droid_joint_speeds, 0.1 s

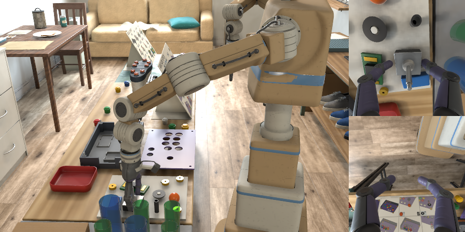R joints 114 68 -129 139 -72 -7 59, 239 -372 162, 0 0 -100, -13 99 0, 46, tips 0 -32 146, 0 31 147. L joints 83 48 -123 63 -53 11 26, 407 487 35, 0 0 -100, -9 100 0, 59, tips 0 38 146, 0 -37 147. Torso joints 583. Base. Camera 14 1327 749, 26 -87 -43, -96 -28 -2

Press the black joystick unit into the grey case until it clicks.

[0.00, 0.00, 0.00, 0.00, 0.00, 0.00, 0.00, 0.63, 0.000, 0.000, 0.000, 0.000, 0.000, 0.000, 0.00, 0.00, 0.00, 0.00, 0.00, 0.00, 0.00, 0.58, 0.000, 0.000, 0.000, 0.000, 0.018, 0.000, 0.000, 0.000, 0.000, 0.00]
